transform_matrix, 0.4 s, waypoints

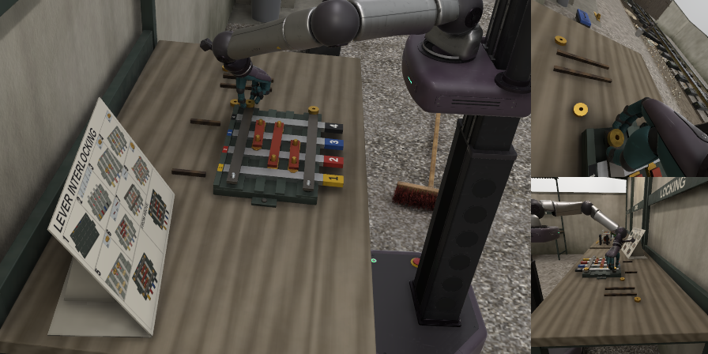R 537 -121 62, 1 -1 -100, -63 -77 0, 30, tips 16 23 125, 23 67 126, 6 69 125, -10 40 66, -21 39 60. Base. Camera 513 1410 951, -2 -80 -60, -100 -2 5
matrix: 0.774 -0.633 0.008 0.537 -0.633 -0.774 -0.005 -0.121 0.010 -0.001 -1.000 0.062; gripper: 0.030; thumb: 0.016 0.023 0.125; index: 0.023 0.067 0.126; middle: 0.006 0.069 0.125; ring: -0.010 0.040 0.066; little: -0.021 0.039 0.060
base: 0.000 0.000 0.000

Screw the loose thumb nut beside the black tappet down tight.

gripper: 0.009; thumb: 0.015 0.031 0.123; index: 0.023 0.060 0.125; middle: 0.006 0.064 0.125
base: 0.001 0.000 0.000
